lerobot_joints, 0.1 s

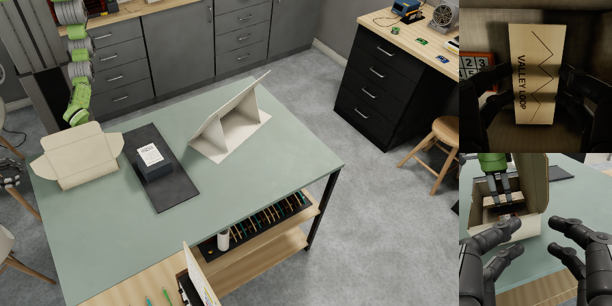R joints 31 15 64 1 110 -122 28, 596 -236 995, 30 89 -34, 95 -31 0, 30, tips 19 -23 147, 18 23 147, -18 23 147, -18 -23 146. L joints -17 12 59 29 43 -124 -31, 572 44 903, 0 0 -100, 3 100 0, 49, tips 19 33 146, 18 -32 146, -18 -33 146, -18 33 146. Torso joints 742. Base. Camera 1736 39 2075, -57 34 -75, 50 86 1
{"right_j1.pos": 30.7, "right_j2.pos": 15.3, "right_j3.pos": 63.9, "right_j4.pos": 1.2, "right_j5.pos": 109.9, "right_j6.pos": -121.5, "right_j7.pos": 28.4, "right_grip.pos": 24, "right_thumb_x.pos": 18.5, "right_thumb_y.pos": -23.3, "right_thumb_z.pos": 146.9, "right_index_x.pos": 18.4, "right_index_y.pos": 22.7, "right_index_z.pos": 146.6, "right_middle_x.pos": -18.4, "right_middle_y.pos": 22.8, "right_middle_z.pos": 146.6, "right_ring_x.pos": -18.4, "right_ring_y.pos": -22.7, "right_ring_z.pos": 146.5, "left_j1.pos": -17.4, "left_j2.pos": 12.0, "left_j3.pos": 58.6, "left_j4.pos": 28.9, "left_j5.pos": 43.0, "left_j6.pos": -123.7, "left_j7.pos": -31.2, "left_grip.pos": 39, "left_thumb_x.pos": 18.7, "left_thumb_y.pos": 32.7, "left_thumb_z.pos": 146.2, "left_index_x.pos": 18.4, "left_index_y.pos": -32.5, "left_index_z.pos": 146.1, "left_middle_x.pos": -18.4, "left_middle_y.pos": -32.5, "left_middle_z.pos": 146.0, "left_ring_x.pos": -18.4, "left_ring_y.pos": 32.5, "left_ring_z.pos": 146.0, "t1.pos": 741.7, "forward.pos": 0.0, "left.pos": 0.0, "turn_left.pos": 0.0}

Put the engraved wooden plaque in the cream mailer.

{"right_j1.pos": 30.8, "right_j2.pos": 15.3, "right_j3.pos": 63.9, "right_j4.pos": 1.2, "right_j5.pos": 109.9, "right_j6.pos": -121.6, "right_j7.pos": 28.4, "right_grip.pos": 24, "right_thumb_x.pos": 18.5, "right_thumb_y.pos": -23.4, "right_thumb_z.pos": 146.9, "right_index_x.pos": 18.4, "right_index_y.pos": 22.5, "right_index_z.pos": 146.5, "right_middle_x.pos": -18.4, "right_middle_y.pos": 22.9, "right_middle_z.pos": 146.6, "right_ring_x.pos": -18.4, "right_ring_y.pos": -22.7, "right_ring_z.pos": 146.4, "left_j1.pos": -17.4, "left_j2.pos": 11.8, "left_j3.pos": 57.4, "left_j4.pos": 29.5, "left_j5.pos": 42.0, "left_j6.pos": -122.0, "left_j7.pos": -32.1, "left_grip.pos": 27, "left_thumb_x.pos": 18.7, "left_thumb_y.pos": 23.2, "left_thumb_z.pos": 144.2, "left_index_x.pos": 18.4, "left_index_y.pos": -19.0, "left_index_z.pos": 143.1, "left_middle_x.pos": -18.4, "left_middle_y.pos": -19.1, "left_middle_z.pos": 143.0, "left_ring_x.pos": -18.4, "left_ring_y.pos": 19.0, "left_ring_z.pos": 143.0, "t1.pos": 741.8, "forward.pos": -0.1, "left.pos": 0.2, "turn_left.pos": 0.0}
